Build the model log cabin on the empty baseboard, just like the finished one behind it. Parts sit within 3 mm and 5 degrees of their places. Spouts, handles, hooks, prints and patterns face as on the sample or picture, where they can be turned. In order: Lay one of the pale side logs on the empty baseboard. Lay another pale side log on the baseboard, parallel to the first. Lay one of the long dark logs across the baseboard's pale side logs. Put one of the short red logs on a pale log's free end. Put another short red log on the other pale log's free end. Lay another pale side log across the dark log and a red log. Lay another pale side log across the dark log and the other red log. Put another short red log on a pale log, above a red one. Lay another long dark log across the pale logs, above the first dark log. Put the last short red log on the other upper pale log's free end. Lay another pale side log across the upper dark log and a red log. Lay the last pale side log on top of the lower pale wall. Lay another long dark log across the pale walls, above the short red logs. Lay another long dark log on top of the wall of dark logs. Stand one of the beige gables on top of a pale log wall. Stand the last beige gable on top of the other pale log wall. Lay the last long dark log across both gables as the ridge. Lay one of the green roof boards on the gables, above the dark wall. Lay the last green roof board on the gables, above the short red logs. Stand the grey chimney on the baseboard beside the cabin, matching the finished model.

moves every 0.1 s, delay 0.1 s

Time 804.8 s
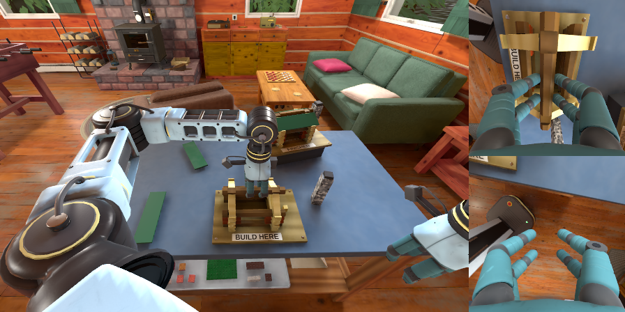C542 R582599283500600500598500520031t519476631i519524631m481524631r481476631e613560215 L514615338499600499496501600018t518517630i519483631m481482631r481516631e438562337 E540542

hold
Lt500494498i500511496m500511496r500488496
L499500499t500498500i500504499m500504499r500496499
Lt500501500i500499500m500499500r500501500
Lt500503500i500497500m500497500r500503500
L500499499t500505500i500495500m500495500r500505500
L500496499t500518500i500481500m500482500r500519500
L500488499t500521500i500477500m500478500r500523500
L499480499t500517500i500482500m500483500r500518500
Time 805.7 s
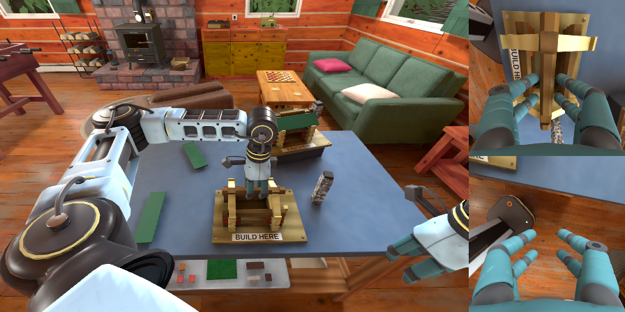C542 R582599283500600500598500520031t519476631i519524631m481524631r481476631e613560215 L514614338499600499496501600039t518529631i519473631m481473631r481527631e438561337 E540542

L497471502500501500500
L492466508500504500500m500496500r500504500
L481475521500509500500
L470489534501515500500
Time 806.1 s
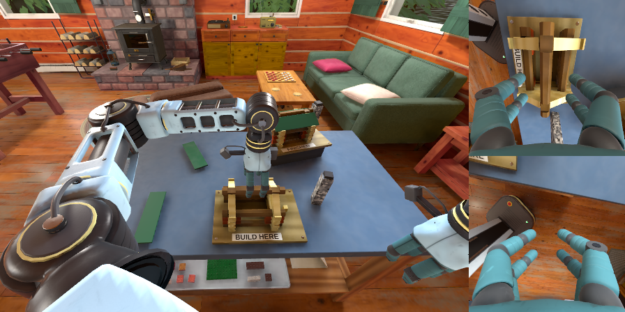C542 R582599283500600500598500520031t519476631i519524631m481524631r481476631e613560215 L512604340500600499499501600065t518541631i519460631m481460631r481540631e435558337 E540542

L463502543501519501500
L461508546501520501500
L461511546502520501500
L462512545502520501500
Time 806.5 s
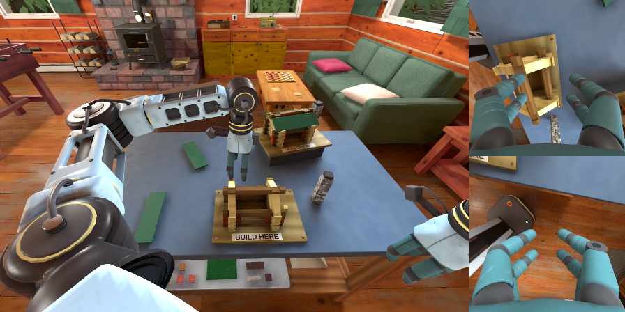C542 R582599283500600500598500520031t519476631i519524631m481524631r481476631e614560215 L499604355499600499521501598065t518541631i519460631m481459631r481541631e426559333 E540542

L462513545502520501500
L462513545502520501500
L461514545502520501500
L461515544502520501500
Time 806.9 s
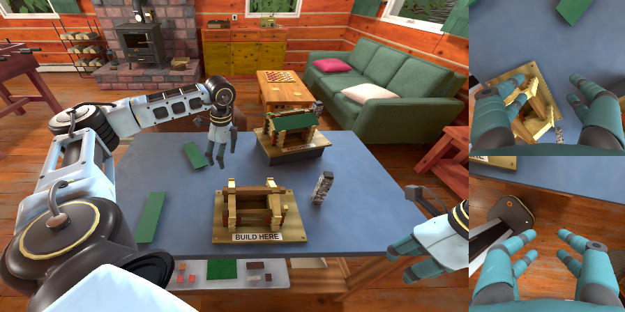C542 R582599283500600500598500520031t519476631i519524631m481524631r481476631e614560215 L486609372499600501545500589065t518541631i519460631m481459631r481541631e421559330 E540542

L462515544503520501500
L462516544503520502500e502501502
L463516545503520502500e506500504
L463516545502520502500
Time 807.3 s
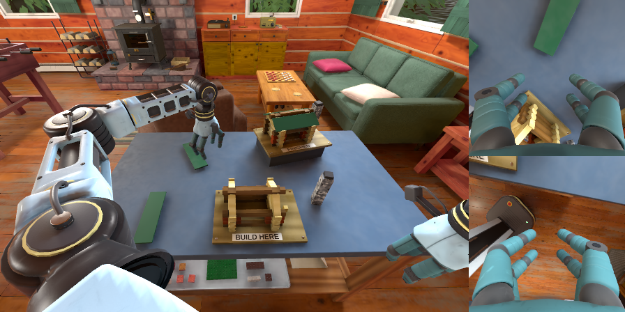C542 R582599283500600500598500520031t519476631i519524631m481524631r481476631e614560215 L472615388498600502566500575065t518541631i519460631m481459631r481541631e421560330 E540542

L463517544502520502500
L463518543502519502500
L466520539502518502500
L471522534502515502500
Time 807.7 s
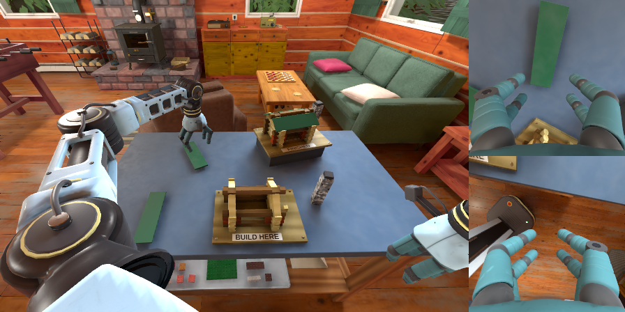C542 R582599282500600500598500520031t519476631i519524631m481524631r481476631e614560215 L458621404497600504582500557065t518541631i519460631m481459631r481541631e428562333 E540542

L481523522502510501500
L490521511502505501500
L497514503
hold
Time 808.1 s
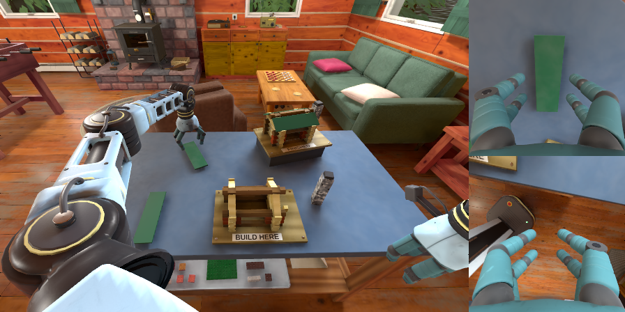C542 R582599282500600500598500520031t519476631i519524631m481524631r481476631e614560215 L452630412497600505588500547065t518541631i519460631m481459631r481541631e434565335 E540542

hold
hold
hold
L501509499
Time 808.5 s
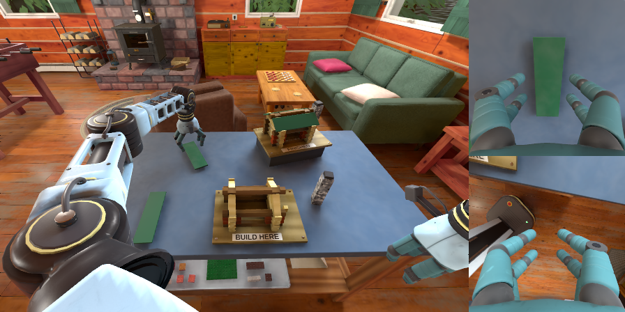C542 R582599282500600500598500520031t519476631i519524631m481524631r481476631e614560215 L452631412496600506588500547065t518541631i519460631m481459631r481541631e434565335 E540542

L501518499
L501523499
L501522498501501500500
L501517498
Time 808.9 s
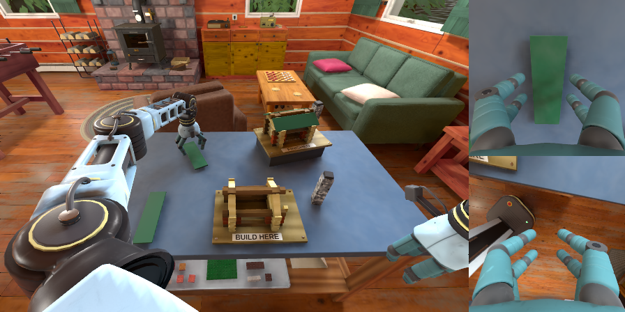C542 R582599282500600500598500520031t519476631i519524631m481524631r481476631e614560215 L452638412496600506588500547065t518541631i519460631m481459631r481541631e436568336 E540542

L500512498
L500506498
hold
hold
